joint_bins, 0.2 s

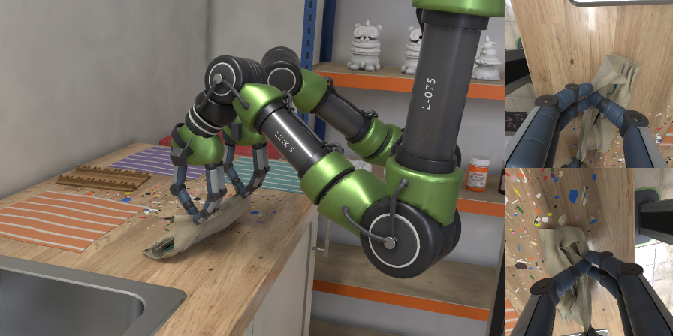R joints -30 -5 129 -20 -92 -152, 410 -73 993, -5 0 -100, -99 9 5, 0, tips 0 -6 146, 12 4 147, -12 3 147. L joints -22 -4 127 -10 -87 -166, 436 93 992, -5 -1 -100, 99 -9 -5, 0, tips 0 7 145, 12 -3 147, -12 -3 147. Torso joints 697. Base. Camera 86 950 1330, 28 -92 -27, -95 -30 5

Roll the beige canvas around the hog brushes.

127 127 128 128 128 129 0 128 128 128 128 128 128 128 128 128 128 127 128 128 128 128 0 128 128 128 128 128 128 128 128 128 128 128 128 128
